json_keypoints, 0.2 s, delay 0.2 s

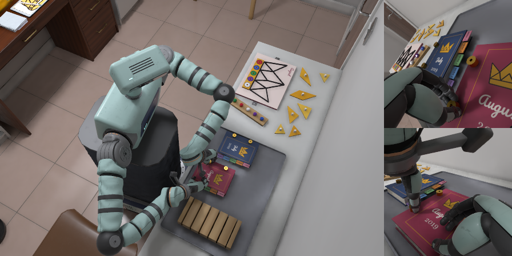R 372 -126 47, -15 69 -71, 97 22 1, 22, tips 13 22 104, 20 57 105, 6 57 105. L 395 -34 46, 0 0 -100, -54 -84 0, 8, tips 12 -29 104, 20 -47 104, 6 -52 105. Base. Camera 547 -639 1438, -18 46 -87, 94 33 -2
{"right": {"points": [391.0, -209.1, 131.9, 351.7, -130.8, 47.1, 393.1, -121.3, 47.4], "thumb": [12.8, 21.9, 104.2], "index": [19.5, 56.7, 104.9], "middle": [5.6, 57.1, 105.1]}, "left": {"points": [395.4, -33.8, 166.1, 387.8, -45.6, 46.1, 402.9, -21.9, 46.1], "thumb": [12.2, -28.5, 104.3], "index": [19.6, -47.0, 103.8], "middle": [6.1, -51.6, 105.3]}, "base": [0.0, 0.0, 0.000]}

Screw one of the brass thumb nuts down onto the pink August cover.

{"right": {"points": [391.9, -208.5, 128.7, 350.8, -130.9, 43.9, 395.2, -120.8, 43.9], "thumb": [12.5, 22.3, 104.2], "index": [19.5, 56.5, 104.9], "middle": [5.2, 63.2, 107.1]}, "left": {"points": [395.5, -32.3, 166.6, 387.0, -46.1, 46.6, 404.6, -18.4, 46.6], "thumb": [12.5, -26.0, 104.8], "index": [19.8, -50.2, 104.0], "middle": [6.1, -54.2, 105.6]}, "base": [0.1, 0.1, 0.000]}
